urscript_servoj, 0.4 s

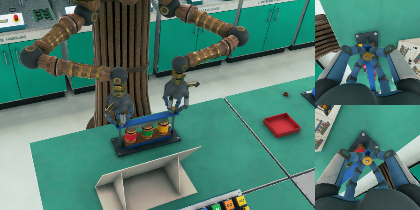R joints 47 88 -94 114 86 -87 -116, 622 -178 198, 0 1 -100, -100 -4 0, 25, tips 0 -23 178, 23 0 178, 0 21 177, -21 0 177. L joints 42 87 -93 117 -94 88 117, 595 124 198, 0 0 -100, 73 68 0, 25, tips 0 22 178, 22 0 178, 0 -22 178, -22 0 178. Torso joints 326. Base. Camera 1941 -467 1478, -71 26 -65, 30 95 6
servoj([0.8271, 1.5356, -1.6354, 1.9881, 1.5087, -1.5180, -2.0183]) # right
rq_move(223) # right
set_thumb([0.000, -0.023, 0.178]) # right
set_index([0.023, 0.000, 0.178]) # right
set_middle([0.000, 0.021, 0.177]) # right
set_ring([-0.021, 0.000, 0.177]) # right
servoj([0.7401, 1.5260, -1.6315, 2.0370, -1.6416, 1.5311, 2.0469]) # left
rq_move(223) # left
set_thumb([0.000, 0.022, 0.178]) # left
set_index([0.022, 0.000, 0.178]) # left
set_middle([0.000, -0.022, 0.178]) # left
set_ring([-0.022, 0.000, 0.178]) # left
set_torso([0.326])
set_base([0.000, 0.000, 0.0000])

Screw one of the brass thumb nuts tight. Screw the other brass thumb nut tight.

servoj([0.8289, 1.5024, -1.6198, 1.9895, 1.4851, -1.5456, -1.2443]) # right
rq_move(242) # right
set_thumb([0.000, -0.009, 0.170]) # right
set_index([0.004, 0.000, 0.167]) # right
set_middle([0.000, 0.003, 0.167]) # right
set_ring([-0.004, -0.001, 0.167]) # right
servoj([0.7425, 1.5439, -1.6521, 2.0372, -1.6324, 1.4976, 1.2615]) # left
rq_move(242) # left
set_thumb([0.000, 0.007, 0.170]) # left
set_index([0.000, 0.000, 0.166]) # left
set_middle([0.000, 0.000, 0.165]) # left
set_ring([-0.003, 0.000, 0.166]) # left
set_torso([0.331])
set_base([0.000, 0.000, 0.0001])
